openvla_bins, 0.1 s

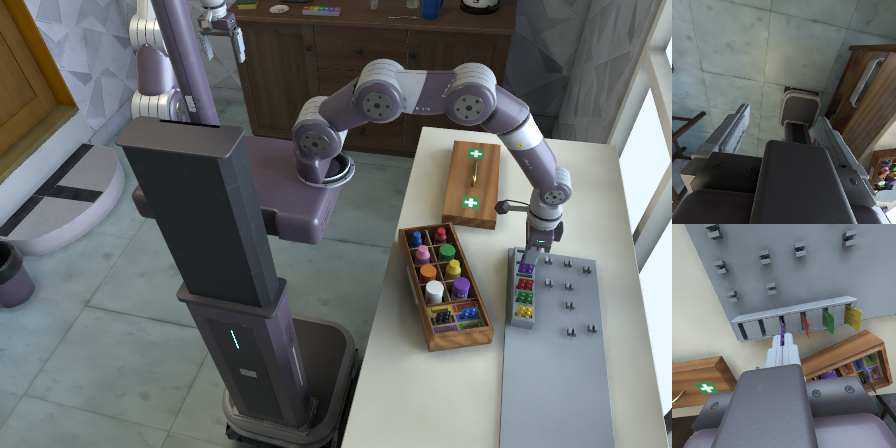R 455 77 1182, 7 69 72, -26 71 -66, 4. L -329 -499 1499, 7 69 72, 96 14 -23, 94. Base. Camera 1045, -7 -69 -72

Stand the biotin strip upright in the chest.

119 125 116 128 125 125 16 128 128 128 128 128 128 255 128 128 128
